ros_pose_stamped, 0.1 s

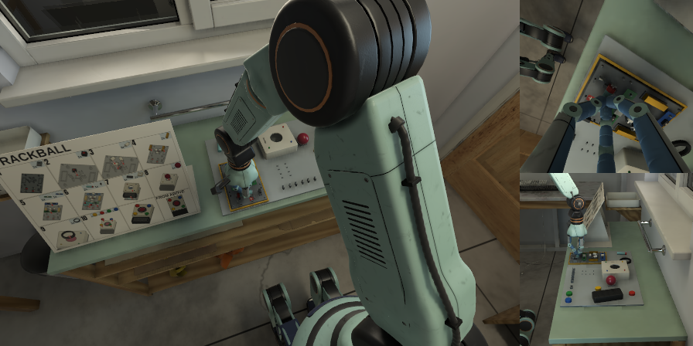R 402 132 45, 0 -1 -100, 100 0 0, 0, tips 0 -8 148, 6 3 148, -6 3 148. Base. Head -17 57. Camera 45 189 698, 52 -16 -84, -30 -95 0
pose: {position: {x: 0.4025, y: 0.1320, z: 0.0445}, orientation: {x: 0.708, y: 0.706, z: -0.004, w: 0.001}}
gripper: {position: 0.0000}
thumb: {thumb_x: 0.0000, thumb_y: -0.0077, thumb_z: 0.1478}
index: {index_x: 0.0063, index_y: 0.0031, index_z: 0.1476}
middle: {middle_x: -0.0061, middle_y: 0.0030, middle_z: 0.1476}
base: {forward: 0.0000, left: 0.0000, turn_left: 0.000}
head: {pan: -0.301, tilt: 0.999}

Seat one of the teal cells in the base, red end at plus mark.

pose: {position: {x: 0.4015, y: 0.1318, z: 0.0312}, orientation: {x: 0.709, y: 0.706, z: -0.004, w: 0.000}}
thumb: {thumb_x: 0.0000, thumb_y: -0.0023, thumb_z: 0.1452}
index: {index_x: -0.0007, index_y: -0.0008, index_z: 0.1437}
middle: {middle_x: 0.0009, middle_y: -0.0005, middle_z: 0.1436}
